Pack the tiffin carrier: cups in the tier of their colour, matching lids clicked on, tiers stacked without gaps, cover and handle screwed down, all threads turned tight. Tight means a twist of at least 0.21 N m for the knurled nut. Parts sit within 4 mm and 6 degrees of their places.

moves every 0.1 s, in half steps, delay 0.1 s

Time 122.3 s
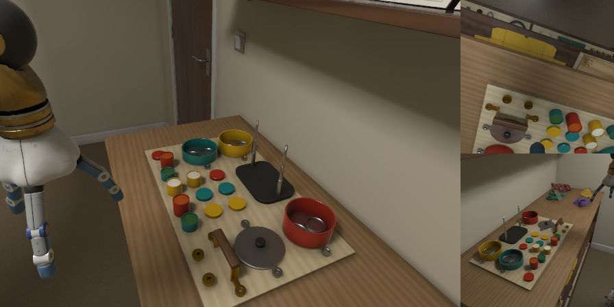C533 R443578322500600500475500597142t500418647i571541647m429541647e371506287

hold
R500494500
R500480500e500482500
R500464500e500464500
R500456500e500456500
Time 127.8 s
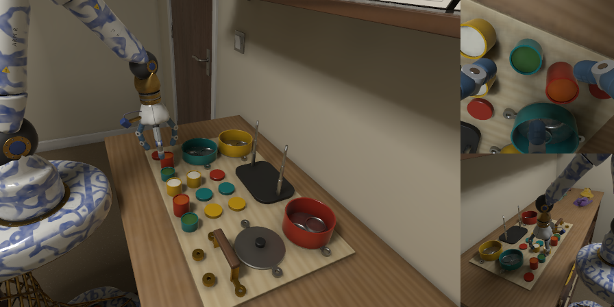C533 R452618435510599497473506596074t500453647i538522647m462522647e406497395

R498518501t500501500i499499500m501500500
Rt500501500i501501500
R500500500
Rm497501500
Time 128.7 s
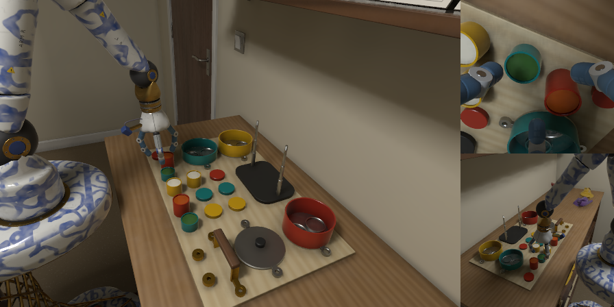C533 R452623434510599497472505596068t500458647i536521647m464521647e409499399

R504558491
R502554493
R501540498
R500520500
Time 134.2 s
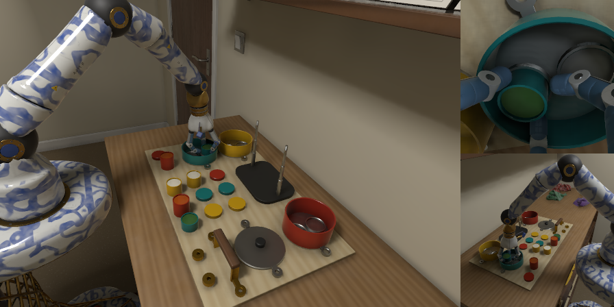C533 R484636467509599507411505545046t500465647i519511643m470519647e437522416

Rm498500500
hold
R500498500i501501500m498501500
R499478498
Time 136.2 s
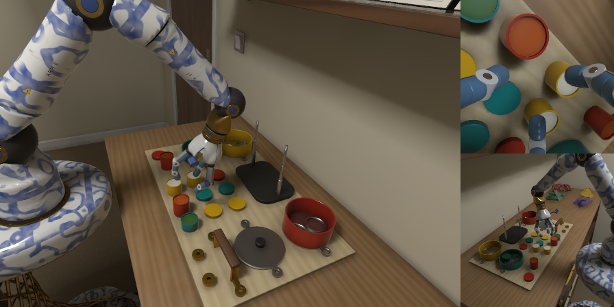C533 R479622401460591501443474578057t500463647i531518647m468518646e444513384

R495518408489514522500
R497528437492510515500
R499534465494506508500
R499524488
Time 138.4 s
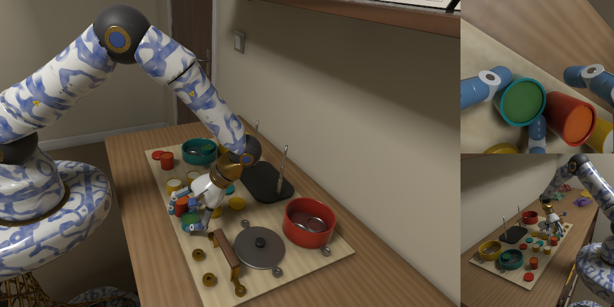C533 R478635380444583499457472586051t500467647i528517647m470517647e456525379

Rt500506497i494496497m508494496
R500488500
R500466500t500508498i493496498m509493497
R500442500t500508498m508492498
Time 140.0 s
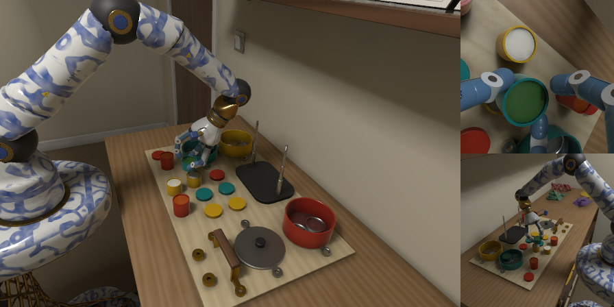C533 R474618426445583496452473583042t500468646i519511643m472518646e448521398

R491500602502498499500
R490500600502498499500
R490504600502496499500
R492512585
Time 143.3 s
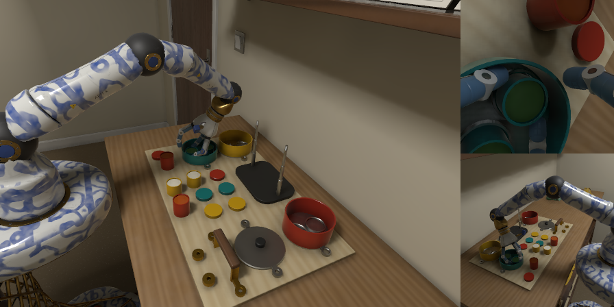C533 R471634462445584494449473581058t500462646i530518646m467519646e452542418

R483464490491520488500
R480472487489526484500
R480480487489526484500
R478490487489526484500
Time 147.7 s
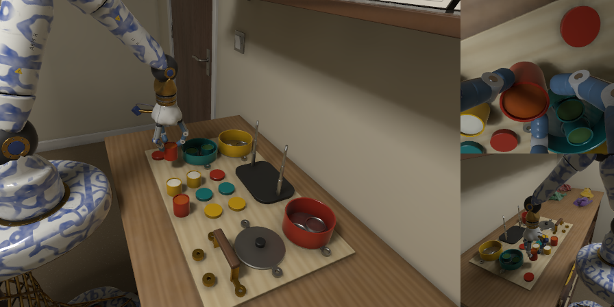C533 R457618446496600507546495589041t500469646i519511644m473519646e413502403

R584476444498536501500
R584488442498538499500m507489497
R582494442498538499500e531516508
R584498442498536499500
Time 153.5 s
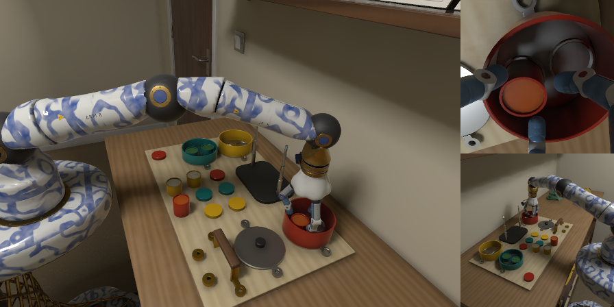C533 R555627379507600505592495461053t500461646i522513644m466519647e470554383

R413472516516474498500i507504502e442384524
R401488519516472498500i507504502e440396508
R400496519516472498500i505503502e440410494
R398498522517470495500m501500500e444422484
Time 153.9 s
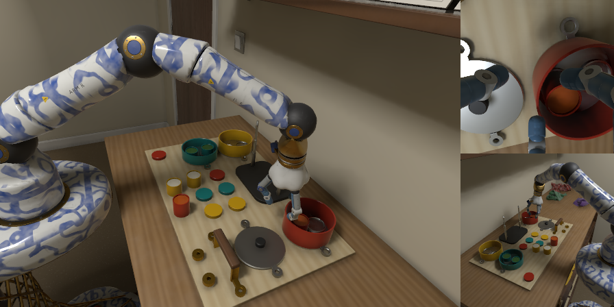C533 R539621383508598516597496476055t500463646i528516645m467518647e459531388

R398498520517470495500
R400500519517470495500
R399500517517470493500
R400500519517472493500
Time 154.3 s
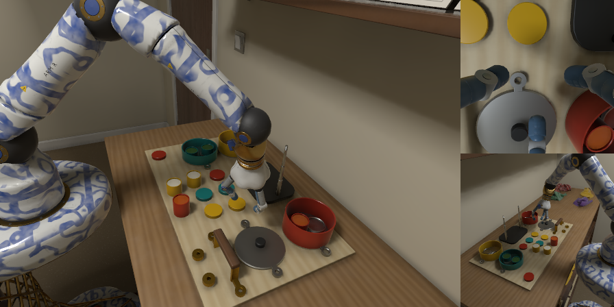C533 R517621387508595530600492497057t500463646i531518646m468518647e446515383

R400500519518472491500
R401500519518472491500
R401500517518472491500
R401502519518474489500
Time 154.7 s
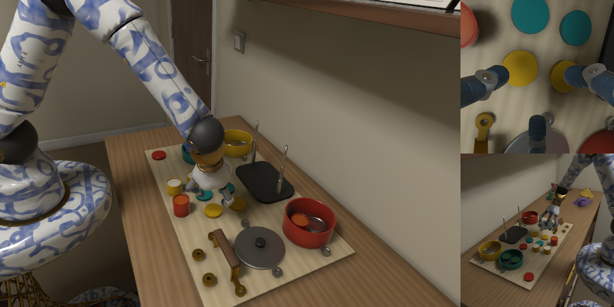C533 R494621392508590544597483517057t500463646i531518646m468518647e435506376

R414506517516478489500
R439510511511484493500
R466510505507490496500
R486506502
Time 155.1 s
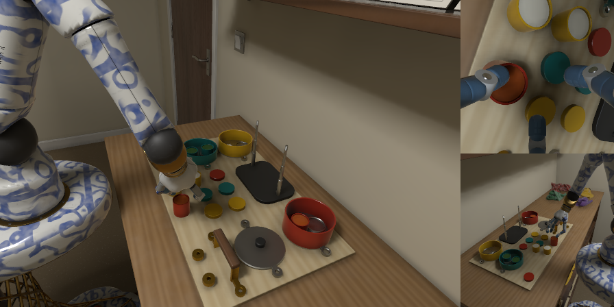C533 R476622395507584554592473529057t500463646i531518646m468518647e428502371

hold
hold
hold
hold
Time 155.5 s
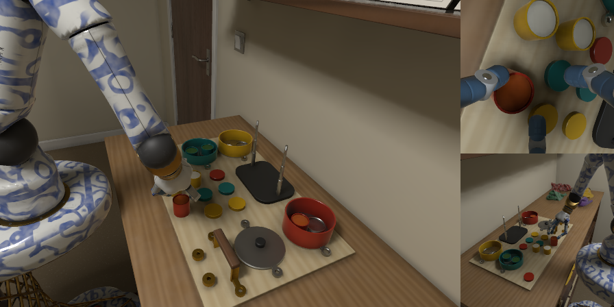C533 R474623396507583555591472531057t500463646i531518646m468518647e428502370

R501514502500498500500t500497500i503502500m497501500
R501526502t500495500i505503500m495503500
R501530502
R500528500
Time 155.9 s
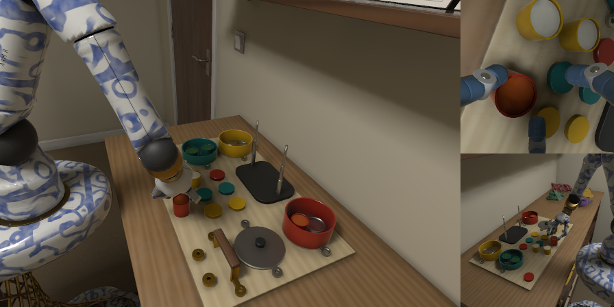C533 R474626396506583556591472532061t500461646i533519646m466519647e431504370

R500518500
hold
hold
hold
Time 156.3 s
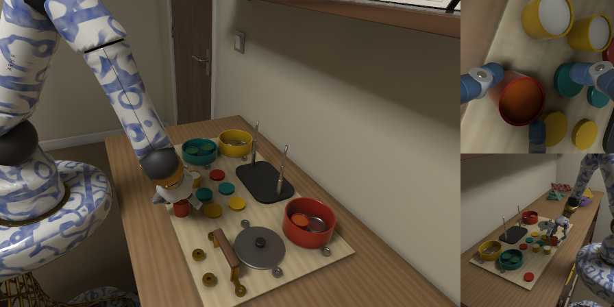C533 R474630396506583556591472532067t500459646i536521646m464521646e435506369

Rt500505500i495497500m505497500
Rt500511500i491495500m510494500
Rt500511500i490494500m510494500
Rt500501500i498499500m502499500
Rt500501499i497499499m503498499
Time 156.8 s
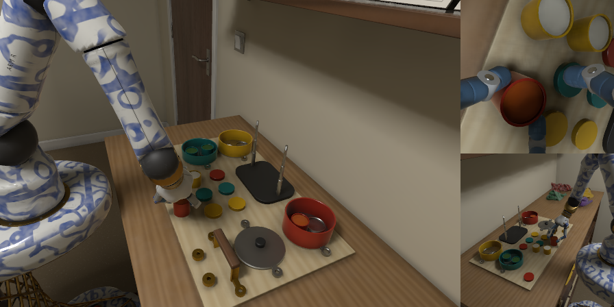C533 R474630396506583556591472532051t500467647i529517646m470517647e435506369

Rt500504498i494497498m507495497
R502486499t500506498i493496497m508495497
R504464499t500509498i492495497m510494497
R518444497498504501500
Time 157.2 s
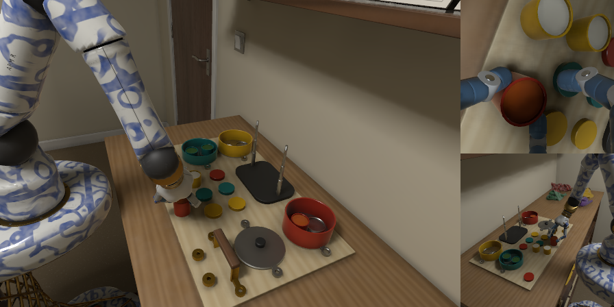C533 R474629396506583556591472531046t500466646i523514645m473517646e434505370

R544430494498512501500t500509498m507492497
R571434493496518501500i498499500m506490497
R589450490496522501500
R599466490496524501500
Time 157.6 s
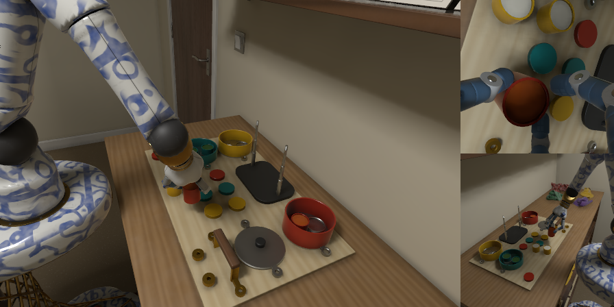C533 R483616395510584553593473525041t500468646i519511643m474519646e426501372

R603478488498526499500
R603488488498526499500
R605494488498528499500
R605500488499528498500
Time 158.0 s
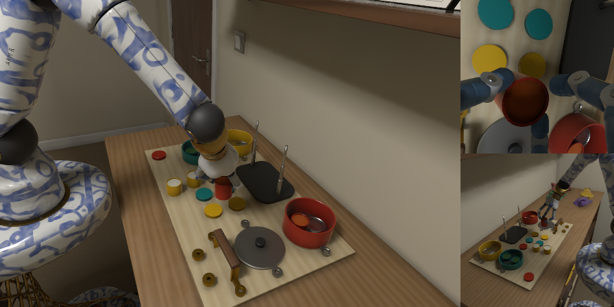C533 R506610392519585548596475508040t500468646i518510643m474518646e433505374

R605500488499528496500m506489497e550536515
R605500488499528496500
R605500488501528496500
R605502488503528495500
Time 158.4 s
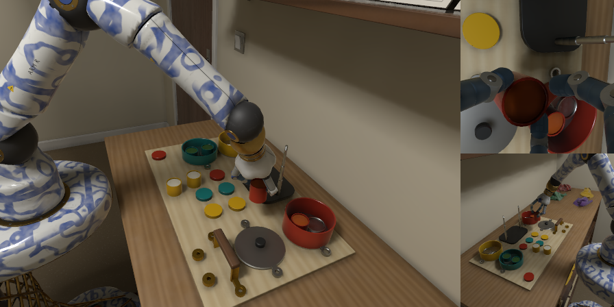C533 R529610390528586543596474488040t500468646i518510643m474518646e444513377

R605502488503528495500
R605504488503528495500
R604506486502528493500
R592508487502524493500
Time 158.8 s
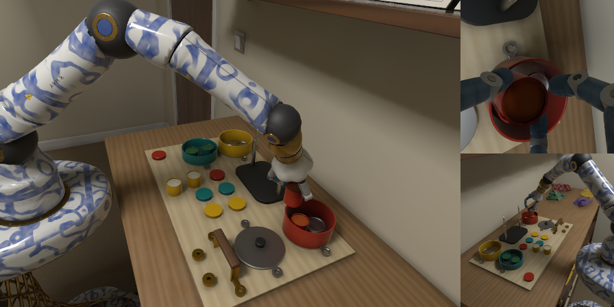C533 R552610387538585538591474469041t500468646i518510643m473517646e455525378

R570510491503518495500
R542508495503512495500
R518504497
Rm506489497
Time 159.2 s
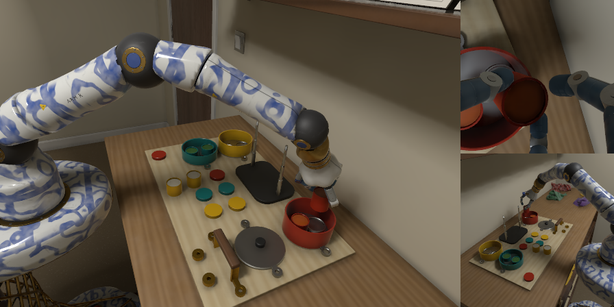C533 R568612386544583534586472456041t500468646i518510643m473517646e463536379

hold
hold
R498522499
R498546499
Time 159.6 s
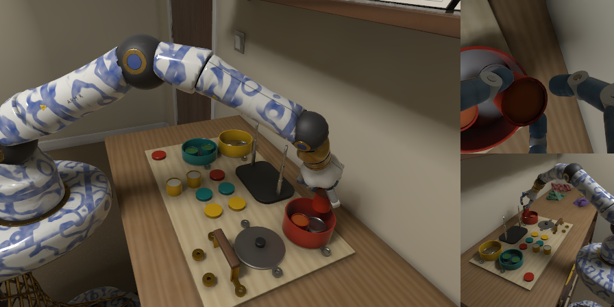C533 R568612386545583533585471456041t500468646i518510643m473517646e463536379

R499564498
R499570496
R498556499
R498534499
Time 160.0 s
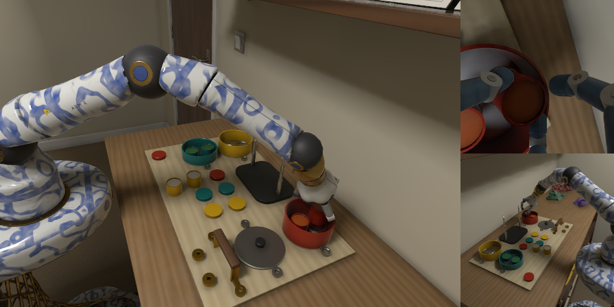C533 R568625385545583533585471456041t500468646i518510643m473517646e466541377

R498514501
hold
hold
R500502500t500504499m503495499
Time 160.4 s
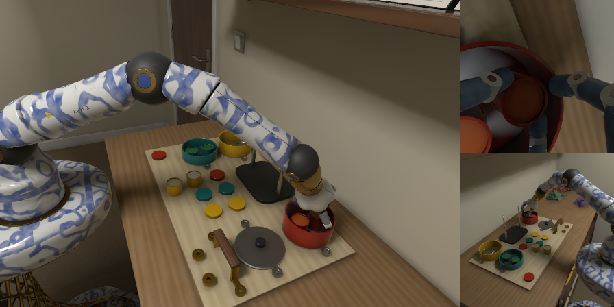C533 R568629385546583533585471456041t500468646i518510643m472517646e467543377

Rt500499500m500499500
Ri501501500m499500500
Rt500498500i502501500m499500500
Rt500498500i503502500m498500500
Rt500497500i503502500m497501500
Rt500493500i511506502m493502500
Rt500495500i512507503m495502500
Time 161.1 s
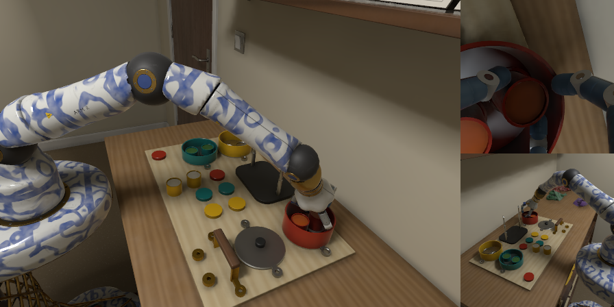C533 R568629385545583533585471456047t500465646i520512643m470519647e467543377

Rt500498500i511506503m497501500
Ri507504502m498501500
R498486499
R496466501498500501500m498501500
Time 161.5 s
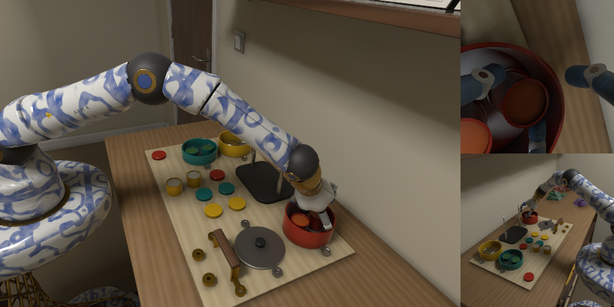C533 R568629385545583533585471456061t500460646i532519646m467519647e467543377

R474454509495496504500e479460522
R440456523489492505500t500499500e462434535
R413464532486488508500i501500500m501500500e449422541
R403476533484486511500
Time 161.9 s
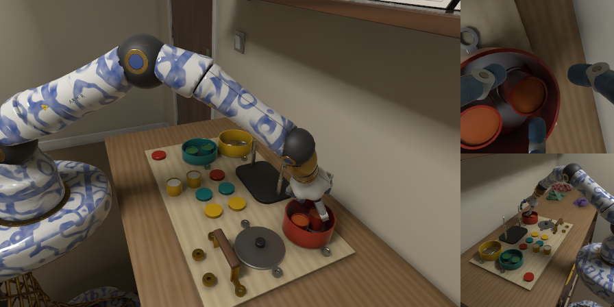C533 R561621387543585531587471459063t500461646i534520647m465520647e462534381

R402488535484486511500
R400494536483486513500
R398496536483484513500
R400498536485484512500
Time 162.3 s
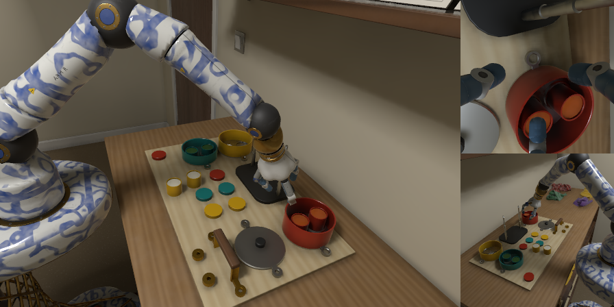C533 R540618394535590525592473471064t500460646i534520647m466520647e449519389

R399498534485484512500
R402500535485486514500
R402500535485486514500
R400500536485484514500
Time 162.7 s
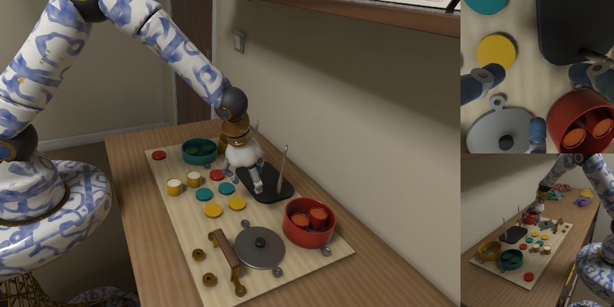C533 R518618402525595518596477485064t500460646i534520647m466520647e437510394

R398500536485484514500
R400500536485484514500
R402504535487484514500
R402508535487484514500
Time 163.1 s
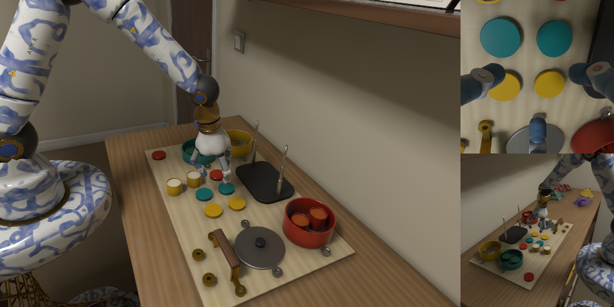C533 R496618409515598510599485498064t500460646i535520647m466520647e424504398

R402514535488484516500
R404524535488484516500
R423532527491488513500
R449538518494492508500
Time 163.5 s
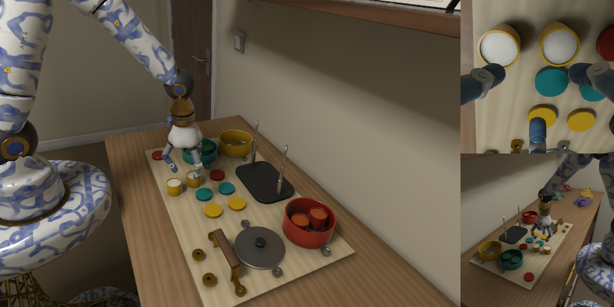C533 R474622416504600502599495511064t500460646i535520647m466520647e416502401

R475530509497496505500
R492514502e502508514
hold
hold
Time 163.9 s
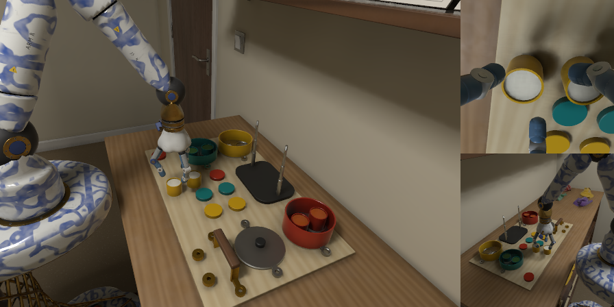C533 R467628418501600499599500515064t500460646i535520647m466520647e416503405

R500500500
R500508500t500498500i502501500m498501500
R500520500501500502500
R500526500
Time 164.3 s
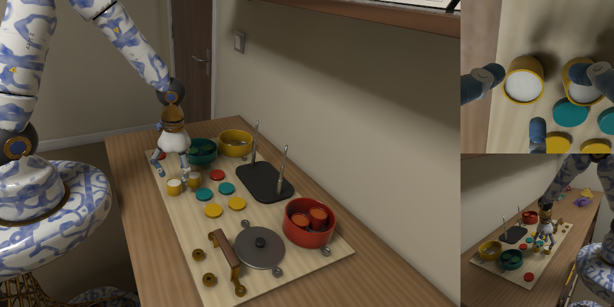C533 R467628418500600500599500515064t500459646i535520647m466520647e416504406

R500528500
R498522501502500499500m499500500
hold
hold
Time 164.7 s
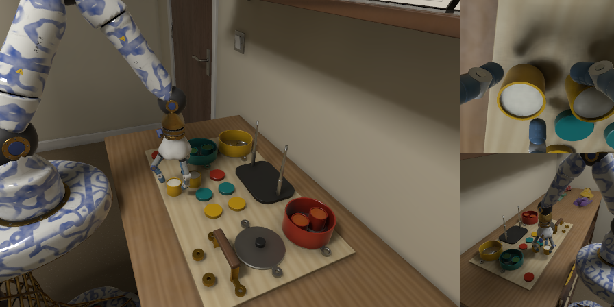C533 R467634419499600500599501515068t500458646i536521647m464521646e420506408

hold
Rt500505500i495497500m505497500
Rt500511500i490495500m510494500
Rt500511500i489494500m510494500
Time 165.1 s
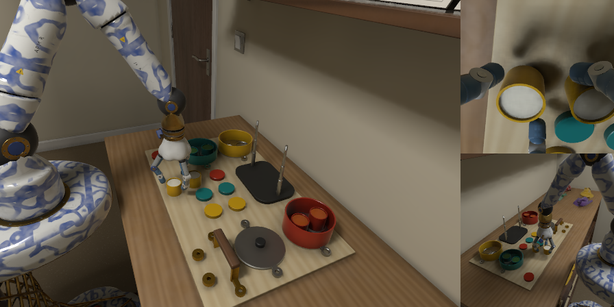C533 R467634419500600501599500515063t500460646i534519647m466520647e420506408

Rt500502500i498499500m501499500
Rt500501499i497498498m504497498
Rt500505498i494496497m508494497
R502488499t500507498i492495497m510494497
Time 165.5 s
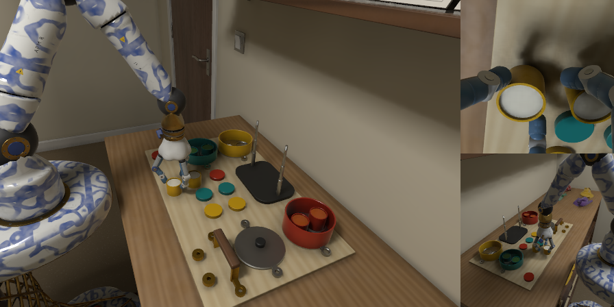C533 R467634419500600501599500515050t500466646i527516646m471517646e420506408

R502468501t500508498i492496498m509494497
R506448513500504500500t500509498i495497499m508493498
R515432533500510500500t500509498m506491497
R527436553498516501500i498499500m506490498
